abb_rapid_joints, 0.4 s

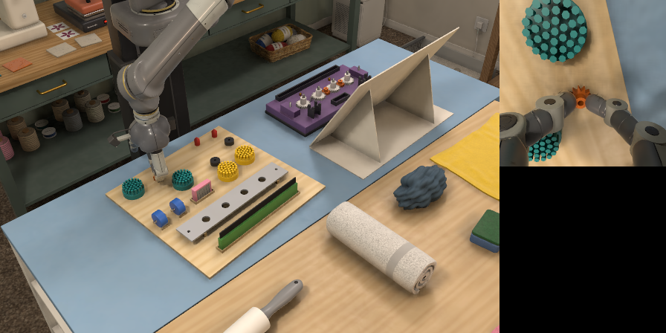R joints -19 70 -66 108 -87 -75 -48, 495 -250 896, -7 2 -100, -98 17 7, 9, tips 0 -19 176, 30 110 168, 0 13 178, -30 111 168. Torso joints 849. Base. Camera 1562 -632 1808, -65 41 -64, 56 83 -4
MoveAbsJ [-19.0,70.2,-65.6,107.6,-86.8,-74.6,-48.2], vmax, fine, tool0;
g_MoveTo 8.8;
Set_thumb [0.0,-19.2,175.7];
Set_index [30.3,109.5,168.2];
Set_middle [0.0,12.9,178.0];
Set_ring [-30.3,110.7,168.2];
Set_torso [848.8];
Set_base [0.0,0.0,0.0];

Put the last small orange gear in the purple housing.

MoveAbsJ [-19.7,69.2,-66.9,108.2,-87.5,-75.7,-47.5], vmax, fine, tool0;
g_MoveTo 0.0;
Set_thumb [0.0,-11.4,173.0];
Set_index [30.3,97.1,175.4];
Set_middle [0.0,1.2,172.8];
Set_ring [-30.3,100.2,173.8];
Set_base [0.1,0.0,0.0];
